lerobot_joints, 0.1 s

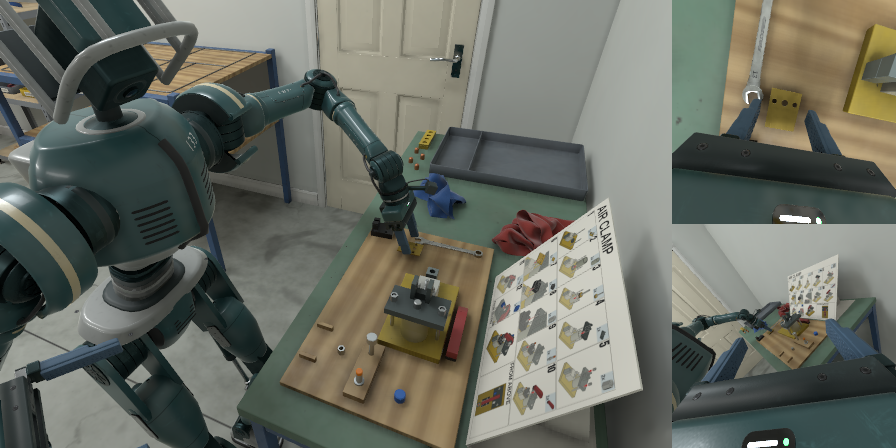R joints -21 30 59 134 -56 79 -25, 293 -302 1149, 57 82 -7, 77 -57 -30, 110. L joints 88 76 -110 112 -113 55 42, 448 370 896, 34 -1 -94, -3 -100 0, 62. Torso joints 429. Base. Camera 600 -424 1542, -33 73 -60, 92 39 -3
{"right_j1.pos": -20.8, "right_j2.pos": 29.9, "right_j3.pos": 58.6, "right_j4.pos": 133.9, "right_j5.pos": -55.7, "right_j6.pos": 79.4, "right_j7.pos": -24.6, "right_grip.pos": 100, "left_j1.pos": 88.5, "left_j2.pos": 76.4, "left_j3.pos": -109.8, "left_j4.pos": 112.0, "left_j5.pos": -112.8, "left_j6.pos": 55.0, "left_j7.pos": 42.2, "left_grip.pos": 57, "t1.pos": 429.1, "forward.pos": 0.0, "left.pos": 0.0, "turn_left.pos": 0.0}

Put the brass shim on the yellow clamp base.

{"right_j1.pos": -20.8, "right_j2.pos": 29.9, "right_j3.pos": 58.6, "right_j4.pos": 133.9, "right_j5.pos": -55.6, "right_j6.pos": 79.4, "right_j7.pos": -24.6, "right_grip.pos": 100, "left_j1.pos": 87.1, "left_j2.pos": 75.0, "left_j3.pos": -110.2, "left_j4.pos": 110.7, "left_j5.pos": -113.7, "left_j6.pos": 54.0, "left_j7.pos": 43.5, "left_grip.pos": 57, "t1.pos": 429.1, "forward.pos": 0.1, "left.pos": 0.0, "turn_left.pos": 0.0}
